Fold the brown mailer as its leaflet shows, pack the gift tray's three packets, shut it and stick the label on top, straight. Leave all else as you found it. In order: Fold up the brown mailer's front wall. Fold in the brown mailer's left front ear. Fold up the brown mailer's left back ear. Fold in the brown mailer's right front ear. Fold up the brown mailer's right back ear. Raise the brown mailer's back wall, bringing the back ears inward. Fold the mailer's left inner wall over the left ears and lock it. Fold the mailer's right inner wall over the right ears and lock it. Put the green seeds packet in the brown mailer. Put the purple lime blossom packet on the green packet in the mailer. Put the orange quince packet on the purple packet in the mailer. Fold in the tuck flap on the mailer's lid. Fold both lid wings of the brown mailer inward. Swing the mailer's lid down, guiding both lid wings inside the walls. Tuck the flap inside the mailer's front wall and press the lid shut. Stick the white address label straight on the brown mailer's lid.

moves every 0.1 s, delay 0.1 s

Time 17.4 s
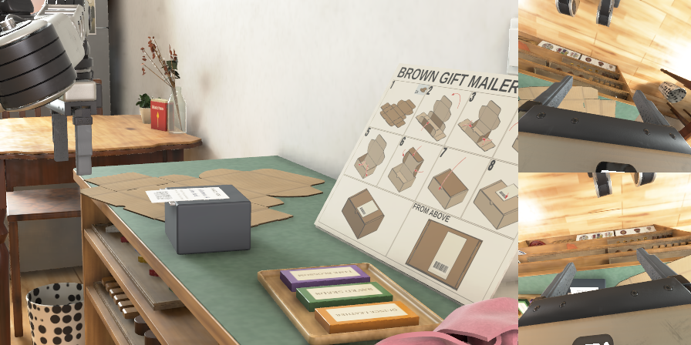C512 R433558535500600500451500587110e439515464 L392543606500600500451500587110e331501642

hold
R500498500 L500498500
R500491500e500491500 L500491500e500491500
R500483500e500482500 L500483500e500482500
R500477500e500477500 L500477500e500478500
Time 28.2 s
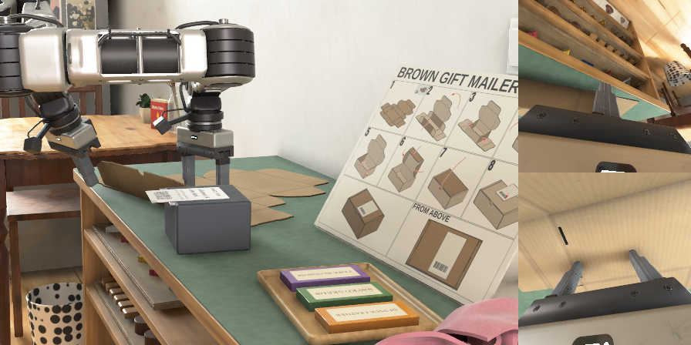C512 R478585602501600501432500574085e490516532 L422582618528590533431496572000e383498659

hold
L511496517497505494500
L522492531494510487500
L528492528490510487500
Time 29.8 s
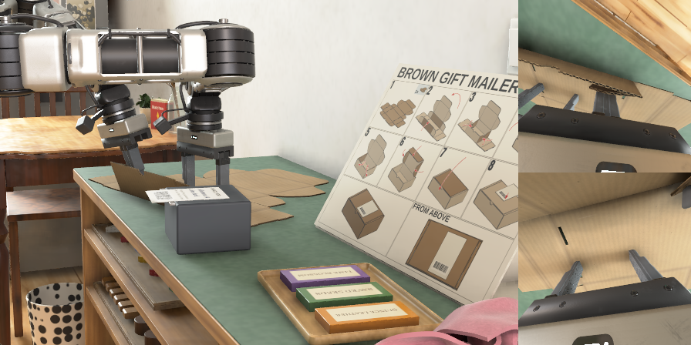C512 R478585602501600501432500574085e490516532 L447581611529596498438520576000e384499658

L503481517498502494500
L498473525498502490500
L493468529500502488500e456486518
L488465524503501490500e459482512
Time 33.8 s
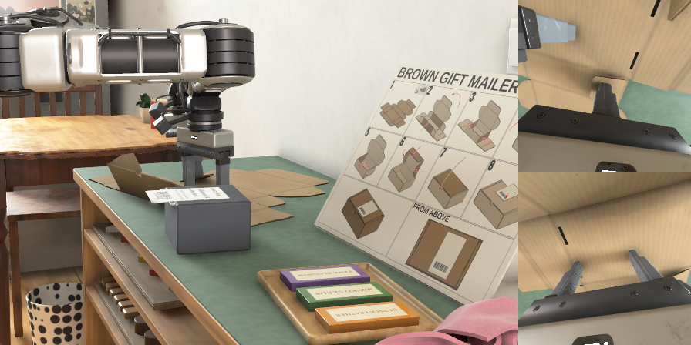C512 R478585602501600501432500574085e490516532 L472582635516598492435517574000e394511652

L500501501
L497488504501500499500
L494474509503500498500
L490467514508500498500
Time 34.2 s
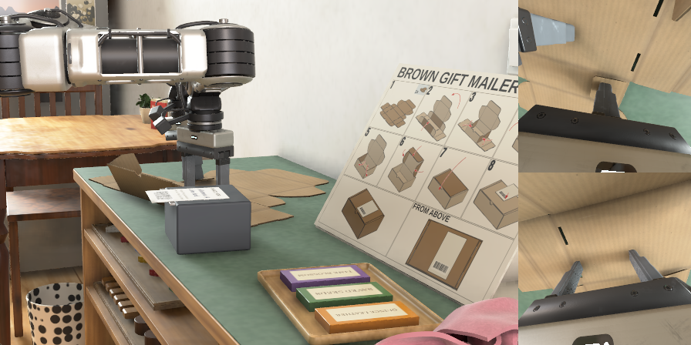C512 R478585602501600501432500574085e490516532 L471582636517598492436517574000e393511653

L488467516512499499500e487466503
L490475514513498502500
L495488512511498504530
L499508507507499504500
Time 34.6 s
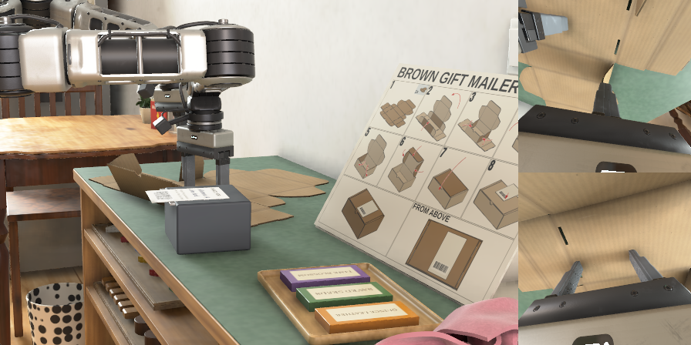C512 R478585602501600501432500574085e490516532 L466568642519598508435507575000e388498655

L500525503
L500533500
L501531500
L501519500
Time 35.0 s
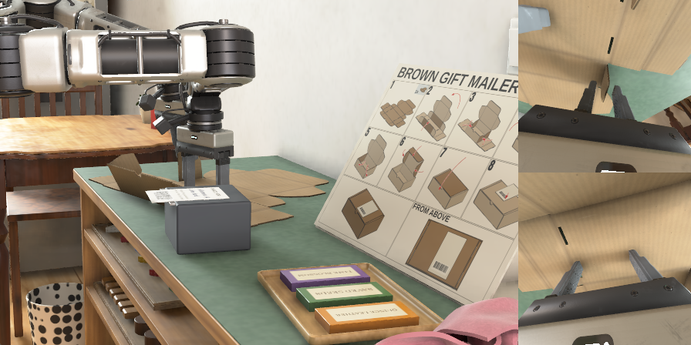C512 R478585602501600501432500574085e490516532 L466576643515598514434500575030e391501653

L501507500
hold
hold
L500500501500500500470
hold
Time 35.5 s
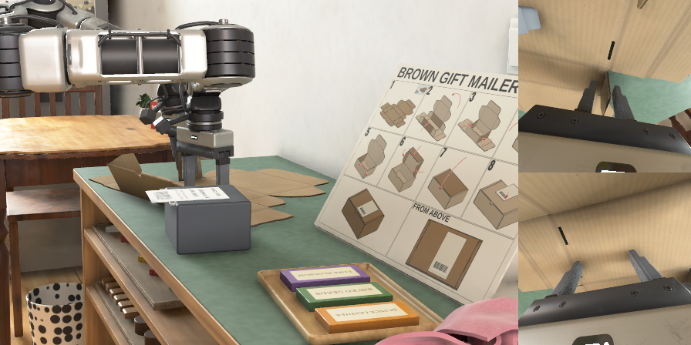C512 R478585602501600501432500574085e490516532 L466580643515598514434500575030e392504653

L501501501
hold
R499510497
R499498497
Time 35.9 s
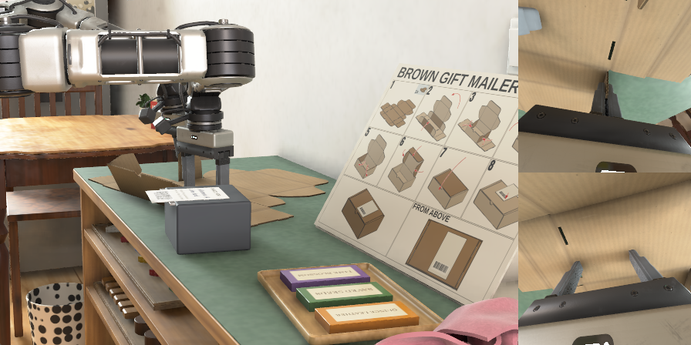C512 R478585602501600501432500574085e490516532 L466580643516598514434500575002e391504653

R499482499 L500501503
R502463508 L495501511500498500500
R504453515500500500472 L490501519500497500500
R502452512501499499500 L489501524500496500500
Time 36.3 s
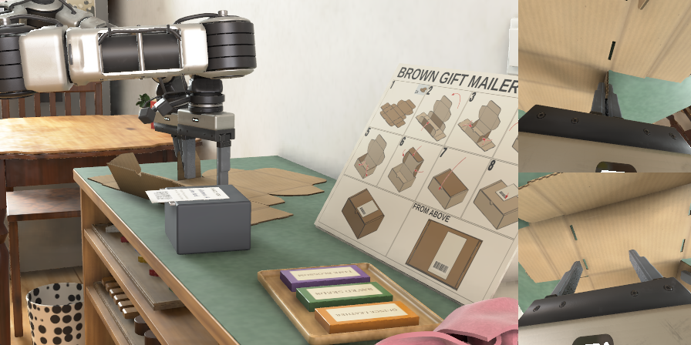C512 R478575604500600500432500573085e490513532 L465580646515598514433500574002e390503654

R498457500502498498460e498477495 L488501524500496500500
R491476478504498496460 L488501523500496500500
R485497460505498495463 L489501522500496500500
R483508455506497495500 L491501518500496501500
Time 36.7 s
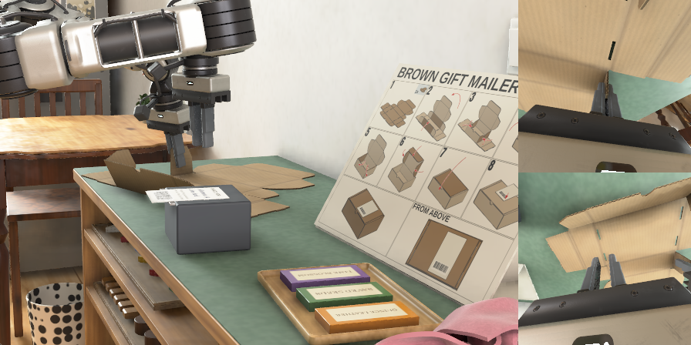C512 R476560600505600505430500571002e489504529 L460580657515598515428501570002e385503659

R484509458505496495500 L493501515500497501500
R486508464505497495500 L496501509500498500500
R488506470505497495500 L498501503500499500518
R493504481503498497500
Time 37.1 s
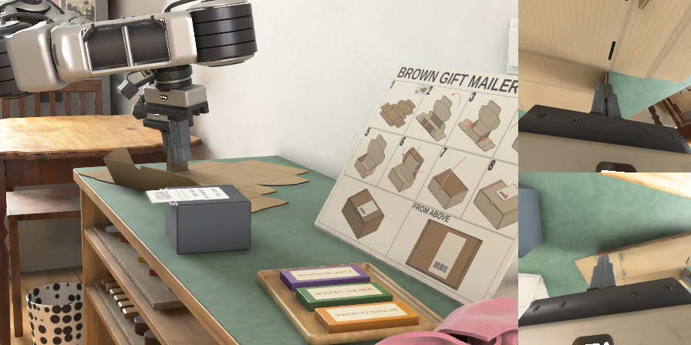C512 R469564582512598514427500568000e490507510 L457580662514598515426500567002e382504661

R497503492 L500497499
L500478498498500502500
L499460493497500503500
L496461476496500503500e499477494
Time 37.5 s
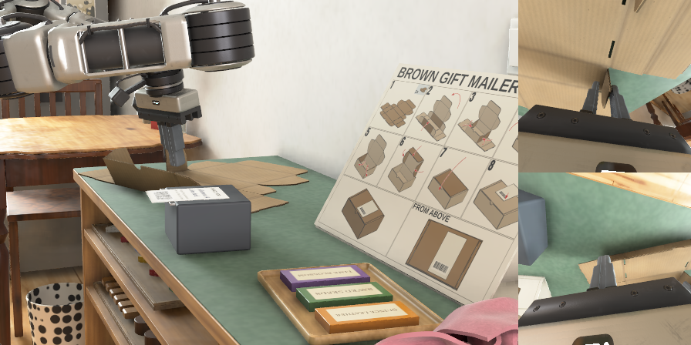C512 R468565579514598515426500567000e489508504 L457574661512598513426500567020e381502661

R500500500 L493475457496500504500
L491493448496500504500
L491508450496500504513
L494526465495500504500
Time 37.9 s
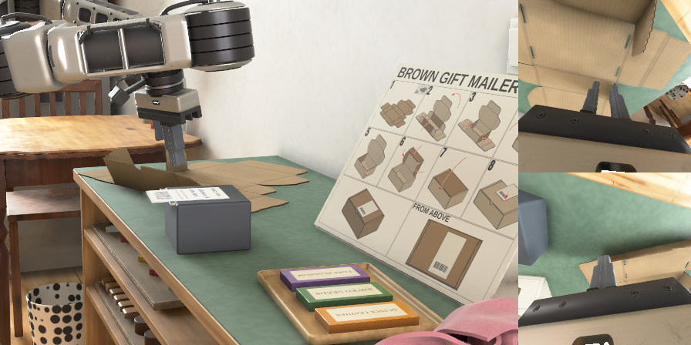C512 R468565579514598515426500567000e489508504 L454566643507599508426500567020e382494658

L497539481495500504530
L498541492495500504500
L499534497496500503500
L499520499
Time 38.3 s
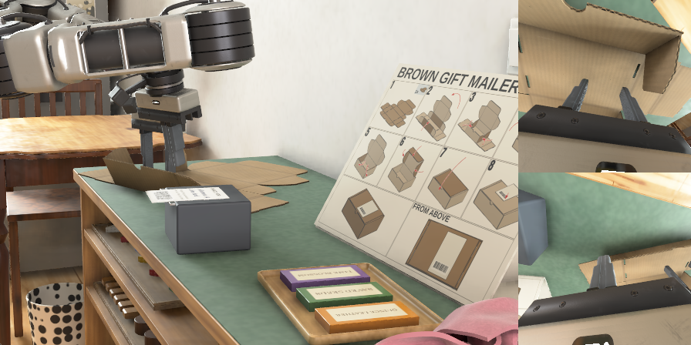C512 R468565579514598515426500567000e489508504 L452581635501600501426500567058e387502657

hold
L500501500500500500500
L500500501
L500502500
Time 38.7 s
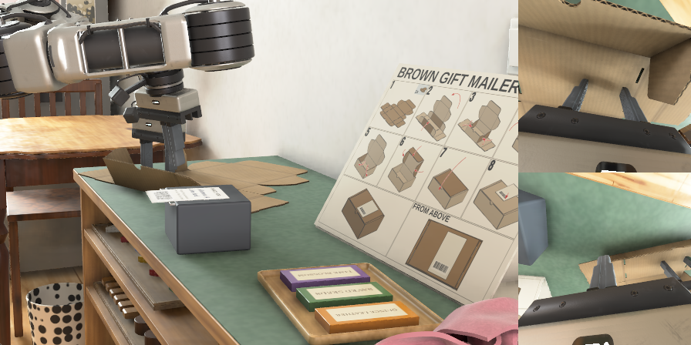C512 R468565579514598515426500567000e489508504 L452584635500600500426500567058e388505657

L500508500e503501498
L500514500
L500513500
hold
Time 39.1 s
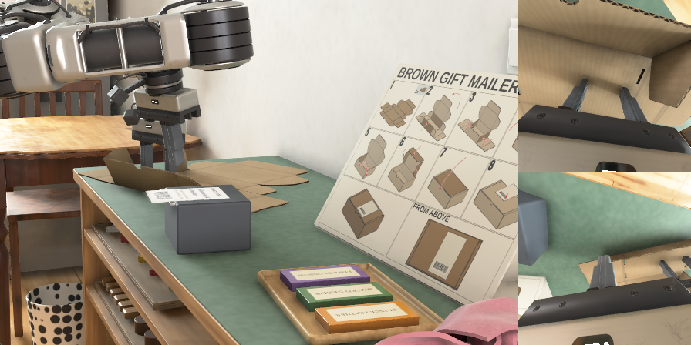C512 R467564579514598515426500567000e489508505 L452585635500600500426500567058e388505657

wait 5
R502501501
hold
R502501501
hold
hold
R504515503505500494500
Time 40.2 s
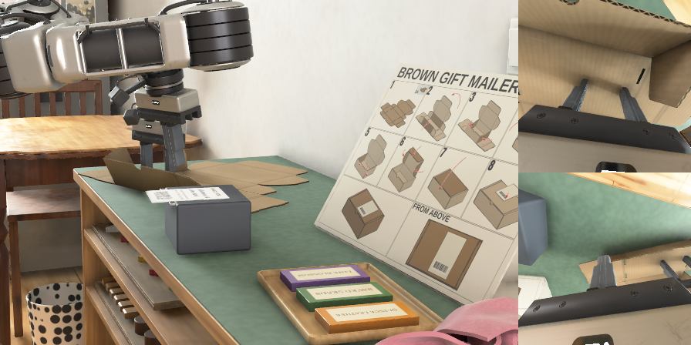C512 R468565579514598515426500567000e489508504 L452585635500600500426500567058e388505657

R508529506510501488500
R509533509512501487500e502515498
R510531511512500487500e502514502
R509528510508500491500e502515505
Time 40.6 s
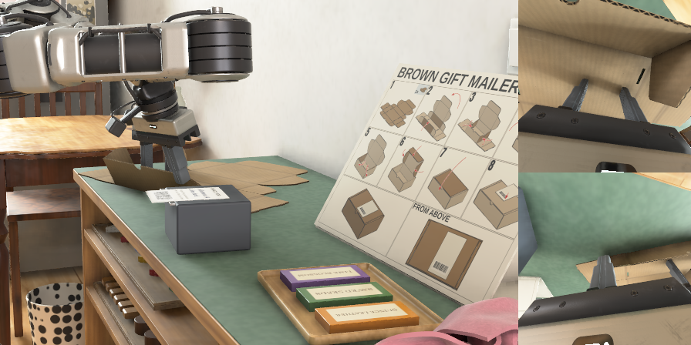C512 R470574581528592526427503568000e489512504 L452585635500600500426500567058e388505657

R509522510504499497500
R515507514505496504500
R521493518508493510500
R519488524511491513500
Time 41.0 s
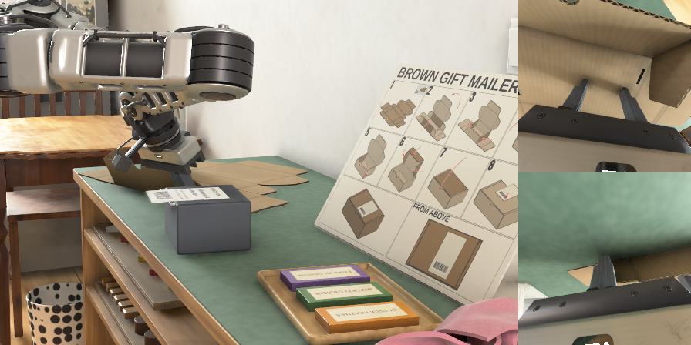C512 R475582586532588536425500566000e489517504 L452585635500600500426500567058e388505657

R512489531512491513500
R501492535509492512500
R491495535505494511500
R484500529498498508500
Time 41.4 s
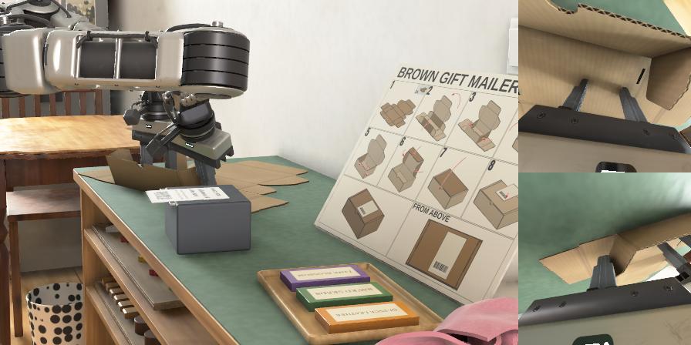C512 R480578598510585552420476554000e488516500 L452585635500600500426500567058e388505657

R480504521491501505500e505494540
R477506514489502502500e503492540
R477508507490503500500e501494533
R480508502493503499500
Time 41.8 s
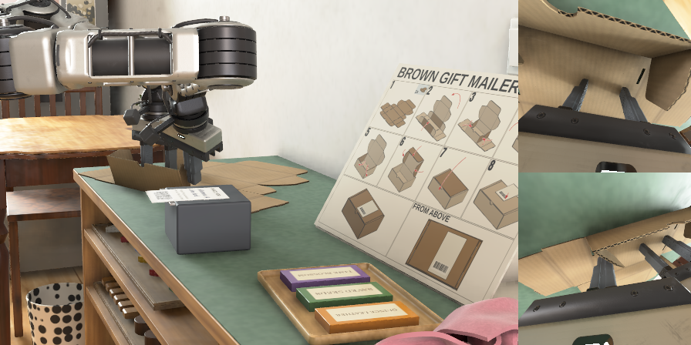C512 R471578608502590544421475556000e491514516 L452585635500600500426500567058e388505657

R485508499495502498500
R493505499
R500500500
R508490501502499502500
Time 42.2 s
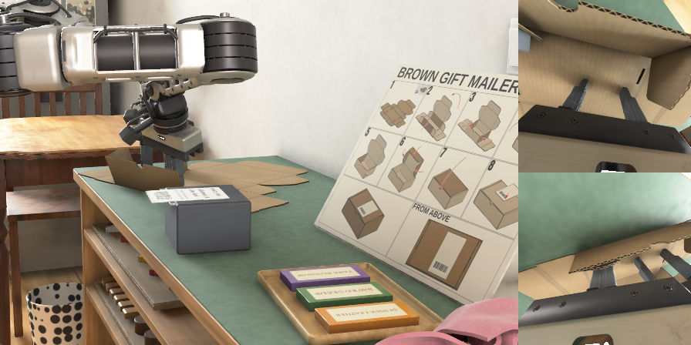C512 R464581608506593537423481561000e491514524 L452585635500600500426500567058e388505657

R517480502505498503500
R525472498509497502500
R529467493511497500500
R525464488511498498500
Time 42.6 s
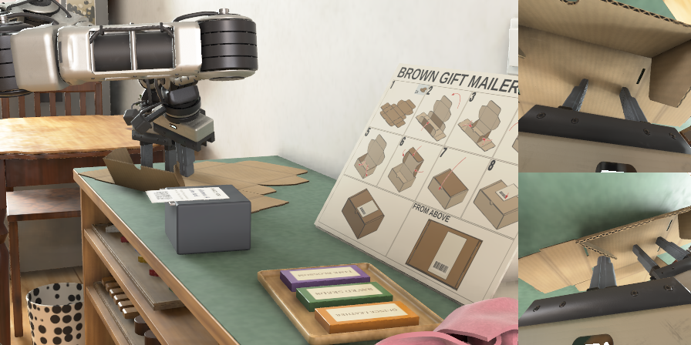C512 R470573607502590544422475557000e491512515 L452585635500600500426500567058e388505657

R521469488507499496500
R531488498499501495500
R544507510492503496500
R551518515489504497500e504496531
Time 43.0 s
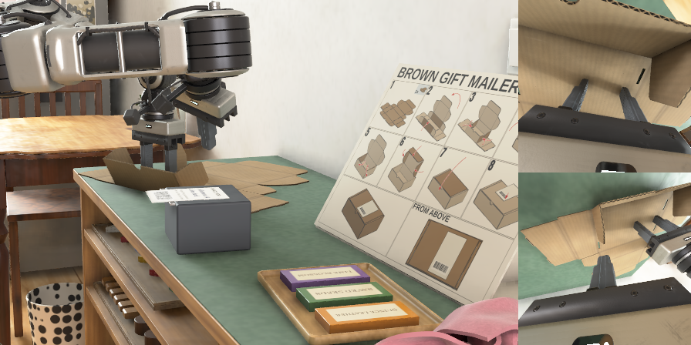C512 R482561603507585552420474553000e489510504 L452585635500600500426500567058e388505657

R552520515488504497500
R547524515488505497500
R539530514488505497500
R527534511488504496500
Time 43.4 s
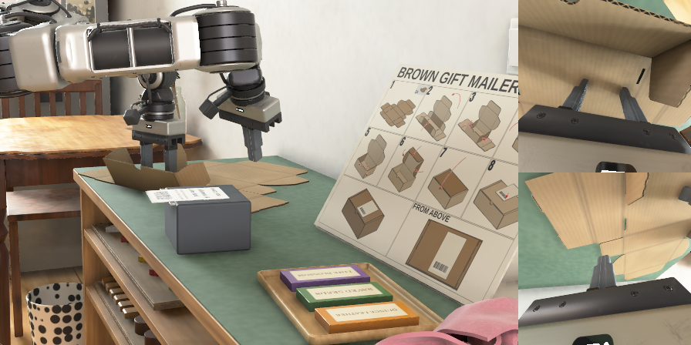C512 R503569609513592536422487562000e491510518 L452585635500600500426500567058e388505657

R516533508489504496500
R508523506493503498500
R503511503497501499500
hold
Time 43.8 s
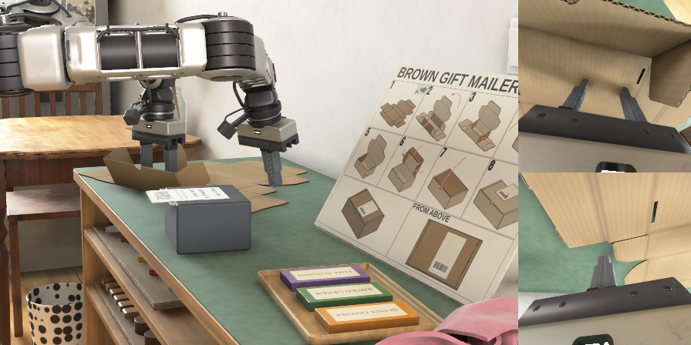C512 R511581613518596521425499567000e490514532 L452585635500600500426500567058e388505657

R501502501
hold
hold
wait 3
R500502500
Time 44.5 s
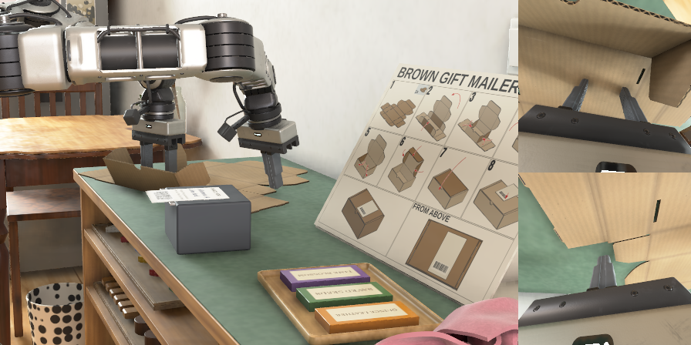C512 R511581613519596521425500567000e490514532 L452585635500600500426500567058e388505657

hold
hold
hold
R499509501
R496515502
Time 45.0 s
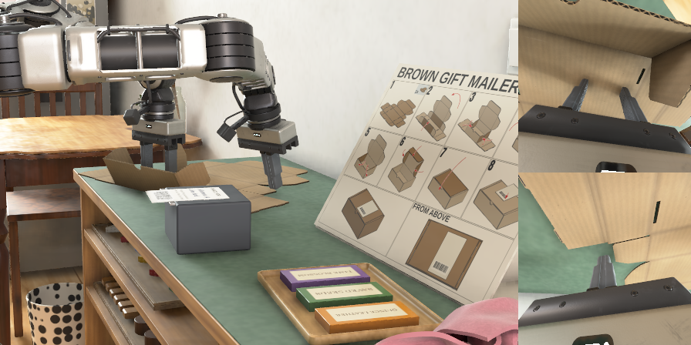C512 R511582613519596521425500567000e490514532 L452585635500600500426500567058e388505657

R494512505500501501500
R494505507
R495501506
R495498505 L500514500
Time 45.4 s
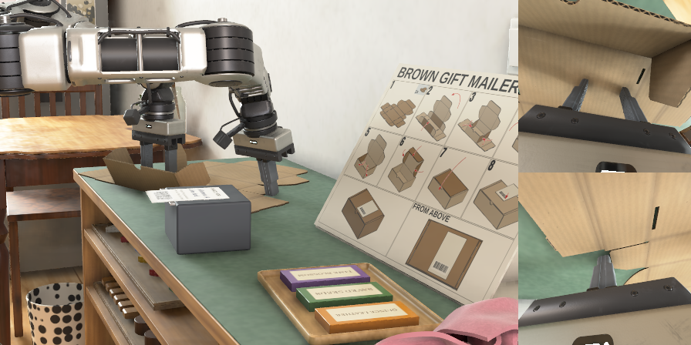C512 R509585614519596520426500567000e490515534 L452585635500600500426500567058e388505657

R495493505
R494488506
R491482509
R487478513
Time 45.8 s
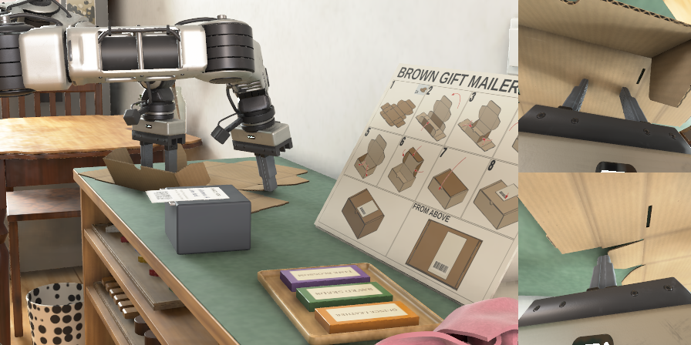C512 R508582614519596520427501568000e489514534 L452585635500600500426500567058e388505657

R481478518
R477484522501499502500
R473495525500498507500
R474504524499498512500
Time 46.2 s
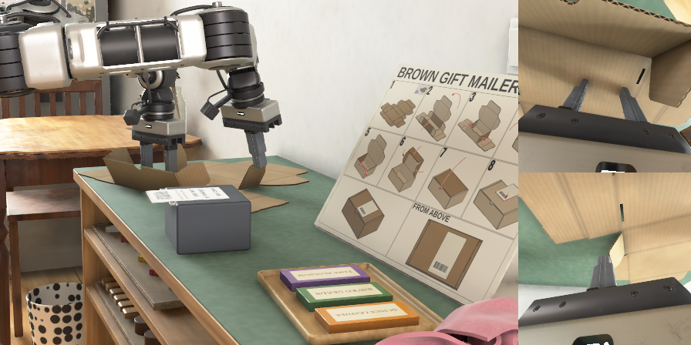C512 R502572620519596520426500567000e488510538 L452585635500600500426500567058e388505657

R477512522499498516500
R480518520499498517500
R485522515498498512500
R490522511498499506500
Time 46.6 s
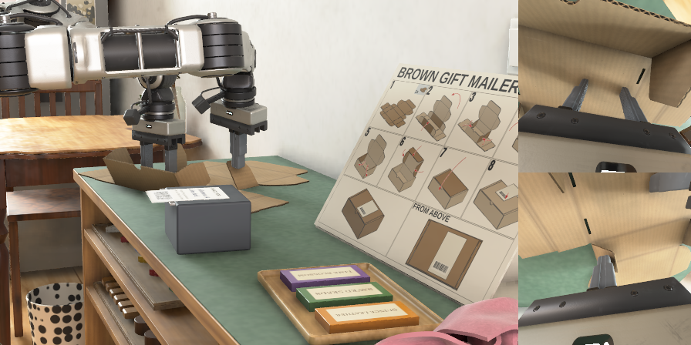C512 R491576630497598519426485565000e485515548 L452585635500600500426500567058e388505657

R495518506
R498513504499500501500
R500508502
R501502501500500500500
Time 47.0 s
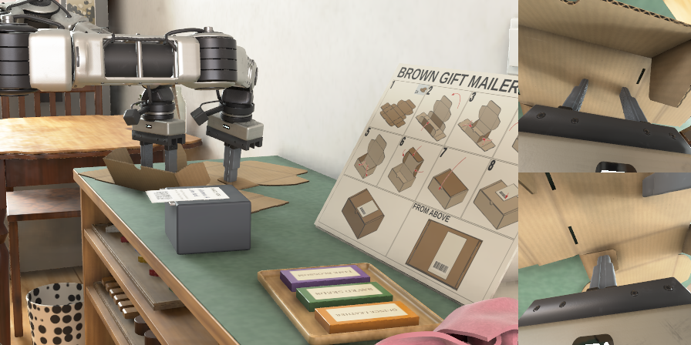C512 R488583633492598517426483565000e483519553 L452585635500600500426500567058e388505657

R503492498e503491496
R507480495501500499500
R513470491502501493500
R517468488502504489500
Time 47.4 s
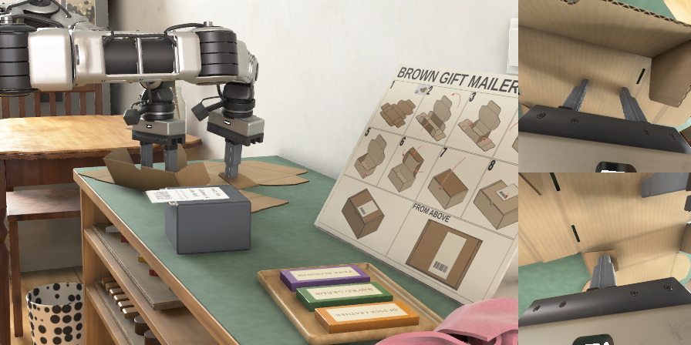C512 R489579631492598517426483565000e484516551 L452585635500600500426500567058e388505657

R515477489498517495500
R510487492494532504500
R507492495493538509500
R506493495493539510537
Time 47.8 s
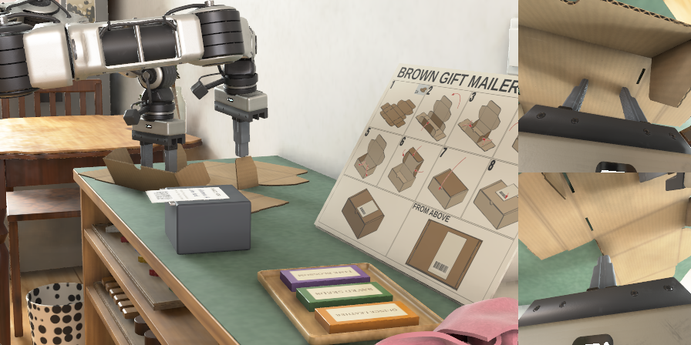C512 R494568627503599515444489582000e485509547 L452585635500600500426500567058e388505657

R506492495494540510500
R505492496494540510540
R503495496493539510540
R500499497493539510540
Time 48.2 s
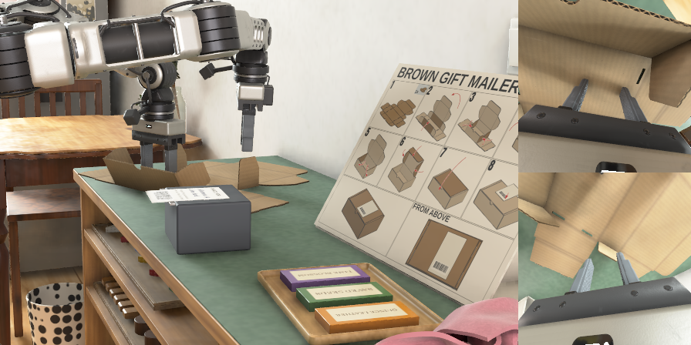C512 R497564624494600507502494600042e483508551 L452585635500600500426500567058e388505657

R498503499493539510538
R496505501494536509500e498501504
R497505502496523506500
hold
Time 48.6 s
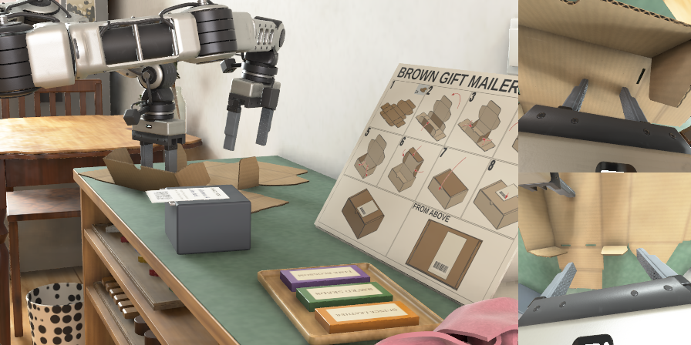C512 R495564623482598504556507583110e482508553 L452585635500600500426500567058e388505657

hold
hold
R502518503499502501500
R503533504498503501500
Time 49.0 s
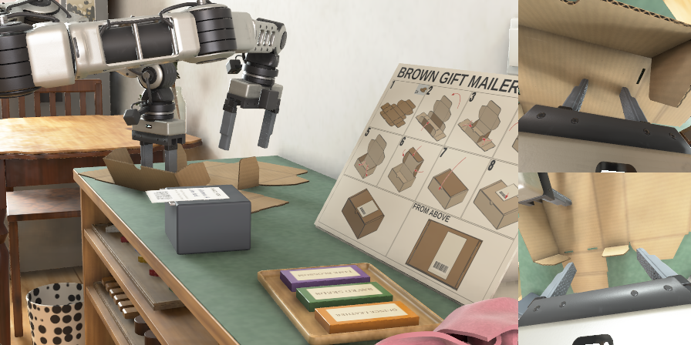C512 R495565623480598504561509578110e482509554 L452585635500600500426500567058e388505657

R502531502497502502500
R499518499497501503500
R496506495496500503500
R494497492496500503500
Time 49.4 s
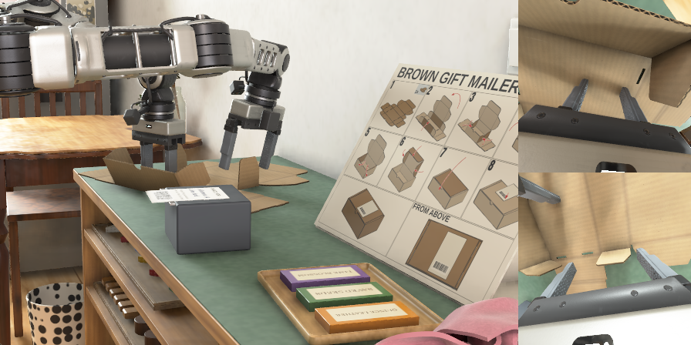C512 R495575624477597501564514576110e481515557 L452585635500600500426500567058e388505657

R492490491497500503500
R491486489
R488487486
R486489484
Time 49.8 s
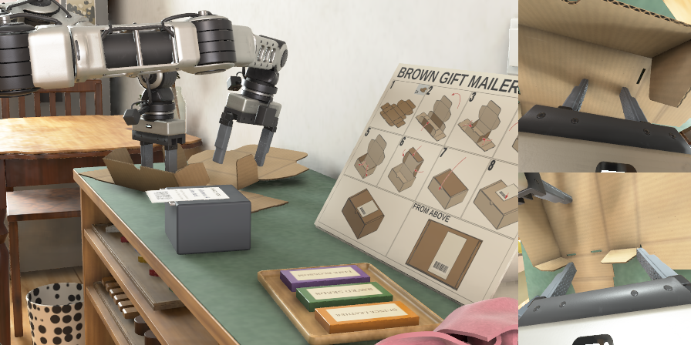C512 R492571620475597498564518575110e482512554 L452585635500600500426500567058e388505657

R484494482
R483499479498499501500
R483505478499499500500
R484511480500500499500
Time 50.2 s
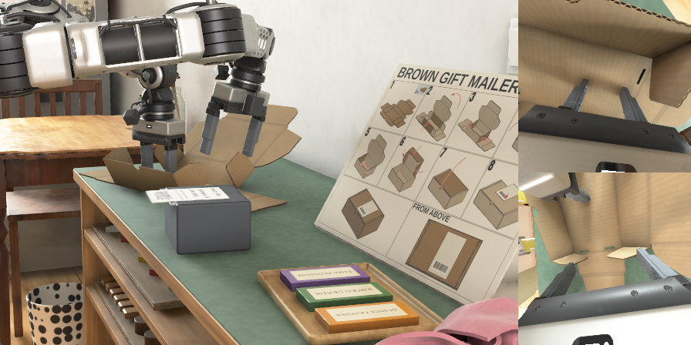C512 R486566614476597500564516576110e486508544 L452585635500600500426500568058e388505656

R489518486503500497500
R494523492505500496500e505504481
R497523495502500498500e502503492
R497522496498500500500
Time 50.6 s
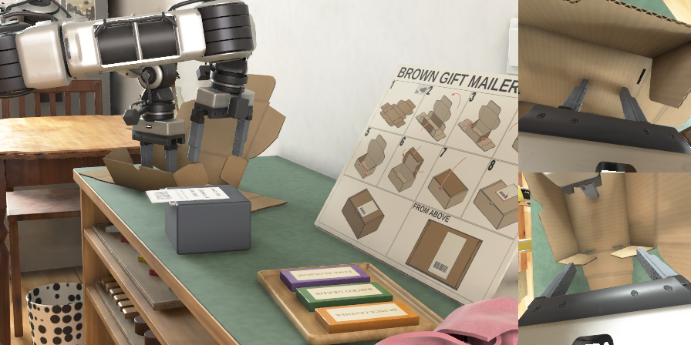C512 R482567609485598511565502576110e489507532 L452585635501600500426500568058e388505656

R497521497496500502500
R497521497496500503460
R498523499497501502460
R498524500498502500460
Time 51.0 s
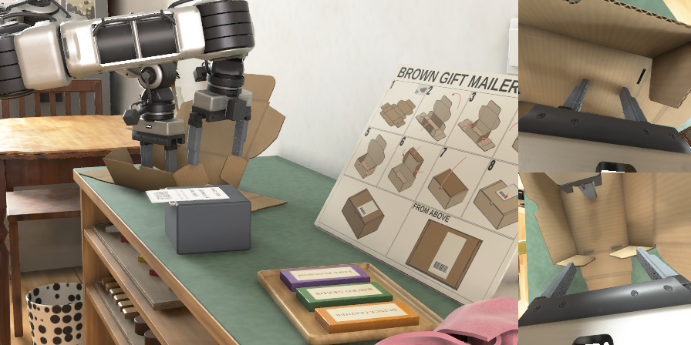C512 R482568609487598513565499576109e489506531 L452585635501600501426500568058e388505656

R500522499497502501478
R501521498 L499510501
L498490501
L497467502
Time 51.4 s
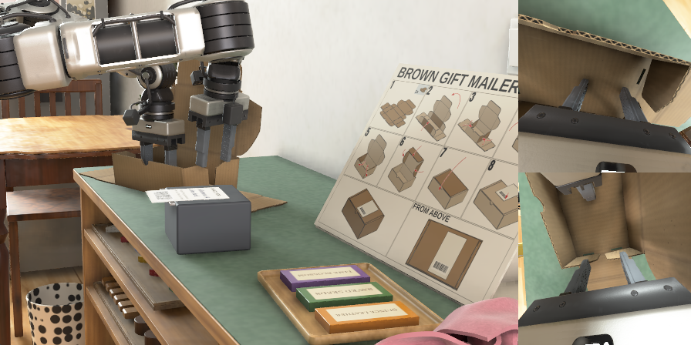C512 R481570610489598514566497575054e489507531 L452585635501600501426500568058e388505656

L498447503501499499500
L495445507502500498485
L485459520504500496500e471471509
L473476535506500495475
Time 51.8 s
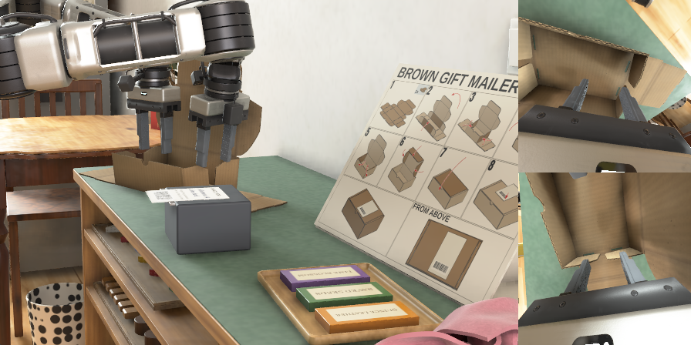C512 R481570610488598514566497575054e489507531 L450566636502600502426500567044e383495658

L465492544507499495500
L463502546507499495481
L464506546507500494500
L466507545507500494500e449502512
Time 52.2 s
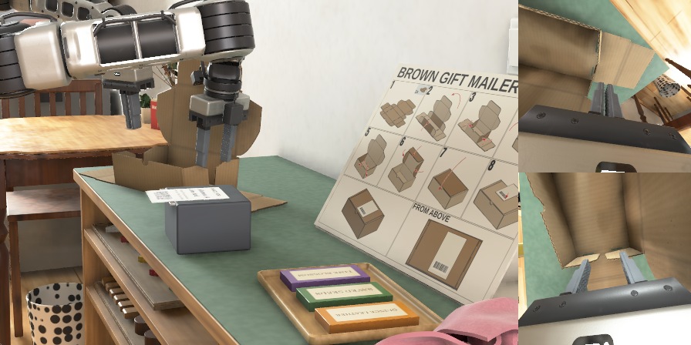C512 R481570610488598514566497575054e489507531 L435560653511599512425500566000e363489666

L469513541507500495500
L473520536507500495500
L481530527505499496500
L489537518503499497500e486523507
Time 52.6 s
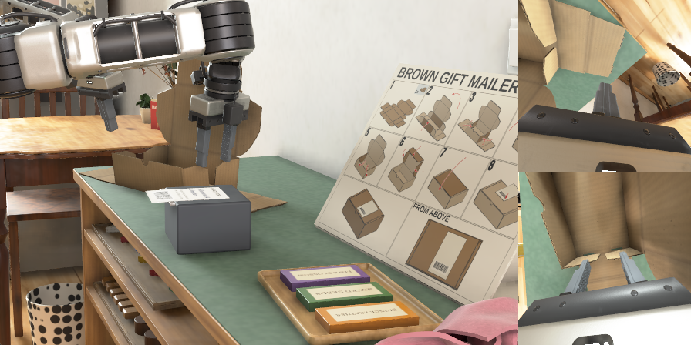C512 R481570610488598514566497575054e489507531 L421564671520595523426500567000e342493671

L494537512e493526507
L496532509e500519504
L499521506e501509502
L501510502
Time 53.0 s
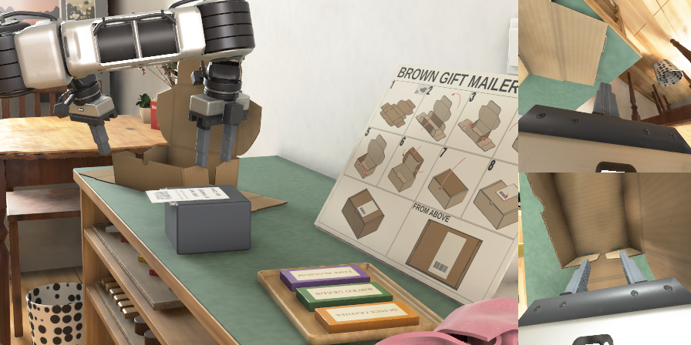C512 R481570610488598514566497575053e489507531 L417579677523594525425501566000e339502674

hold
L501502501
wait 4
L502502502
hold
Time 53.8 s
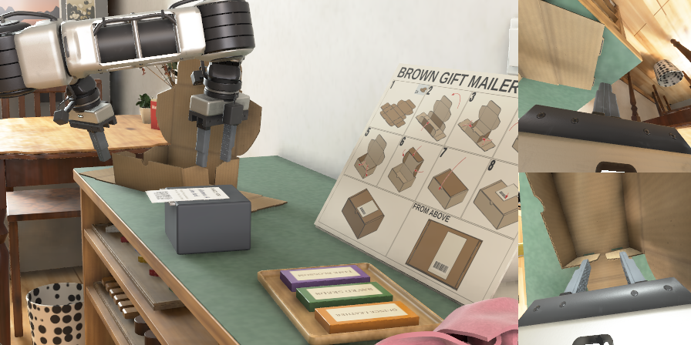C512 R481570610488598514566497575054e489506531 L417581677523594525425500566000e339503674

hold
L502502501
hold
L502503501
R502517499498501501500 L505509502500502501500
R502517499499501500493 L509515503500503501500
